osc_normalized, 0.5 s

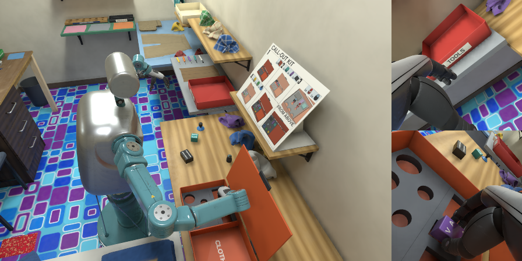R 440 -434 47, 0 1 -100, 15 99 1, 23, tips 14 28 124, 21 66 125, 4 67 125. L 371 429 156, 0 0 -100, -100 0 0, 96, tips 15 12 123, 21 -106 124, 4 -106 125. Base. Camera 129 -948 1012, 25 70 -66, 94 -34 0

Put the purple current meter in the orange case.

[-0.001, 0.000, -0.059, 0.000, 0.001, -0.013, 0.82, 0.007, -0.004, 0.005, 0.000, 0.000, 0.000, 0.000, 0.000, 0.000, 0.000, 0.000, 0.000, 0.000, 0.000, 0.000, -1.00, 0.000, 0.000, 0.000, 0.000, 0.000, 0.000, 0.000, 0.000, 0.000, 0.000, 0.000, 0.000]
